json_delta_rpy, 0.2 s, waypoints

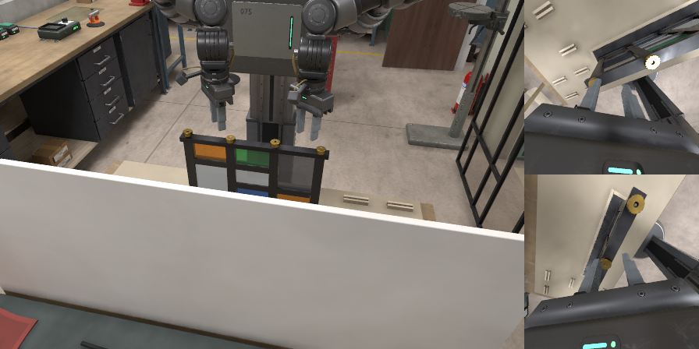R 459 -82 1190, 0 0 -100, -82 -57 0, 38. L 472 159 1191, 0 0 -100, -64 -77 0, 38. Base. Camera 1343 161 1722, -78 -11 -62, -15 99 1

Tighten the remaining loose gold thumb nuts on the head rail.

{"right": {"position": {"x": -0.9, "y": -12.7, "z": -0.2}, "rotation": {"roll": 0.0, "pitch": 0.0, "yaw": 29.0}}, "left": {"position": {"x": -0.9, "y": -12.7, "z": -0.2}, "rotation": {"roll": 0.0, "pitch": 0.0, "yaw": 29.0}}}
